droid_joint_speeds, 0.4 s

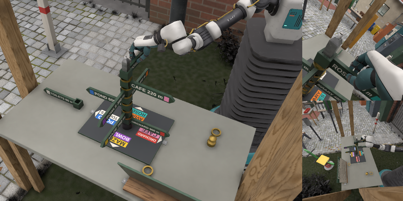R joints 46 50 70 -12 -103 65, 404 -718 378, 0 -23 -97, -20 -95 22, 6, tips 20 43 122, 22 65 125, 3 62 128, -10 40 66, -21 39 59. Torso joints 344. Base. Camera 1387 -584 1187, -68 -4 -73, -11 99 4

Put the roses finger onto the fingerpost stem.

[0.12, -0.02, -0.02, -0.07, -0.04, -0.09, 0.64, -0.005, -0.066, 0.010, 0.002, 0.052, 0.004, 0.001, 0.048, -0.003, 0.000, 0.000, 0.000, 0.000, 0.000, 0.000, 0.000, 0.000, 0.000, 0.000]
